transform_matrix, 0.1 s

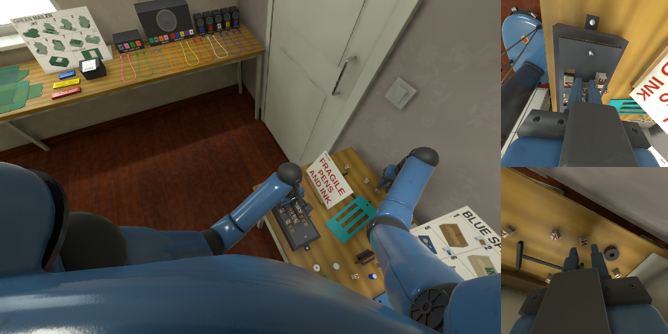R 544 -485 819, 0 0 -100, -34 -94 0, 26. L 387 -92 835, -6 -16 -99, 56 -82 10, 13. Base. Camera 97 11 1586, 50 9 -86, 17 -98 0
right matrix: 0.941 -0.339 -0.001 0.544 -0.339 -0.941 -0.002 -0.485 0.000 0.002 -1.000 0.819; gripper: 0.026
left matrix: 0.827 0.559 -0.061 0.387 0.544 -0.824 -0.160 -0.092 -0.139 0.099 -0.985 0.835; gripper: 0.013
base: 0.000 0.000 0.000

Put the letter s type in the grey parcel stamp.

right matrix: 0.942 -0.337 -0.002 0.544 -0.337 -0.942 -0.003 -0.485 -0.001 0.003 -1.000 0.819
left matrix: 0.827 0.559 -0.062 0.387 0.545 -0.824 -0.151 -0.091 -0.136 0.091 -0.987 0.834; gripper: 0.011
